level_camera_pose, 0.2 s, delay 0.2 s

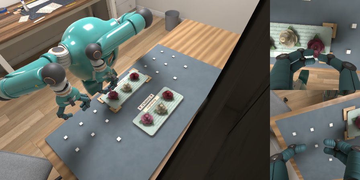R -293 588 380, -1 100 0, 78 1 62, 40, tips 0 -29 130, 12 28 130, -12 28 130. L -177 647 548, 12 99 -8, -63 2 -78, 5, tips 0 14 130, 12 -10 131, -12 -6 130. Base. Camera 715, -6 77 64, 100 7 0
R427647345499600500578501562040t500500500i500500500m500500500 L456662387512599492437502422005t500500500i500500500m500500500 B500500500

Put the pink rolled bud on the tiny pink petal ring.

R427647345499600500578501562041 L457662386510599494437501422002t500499499i500503499
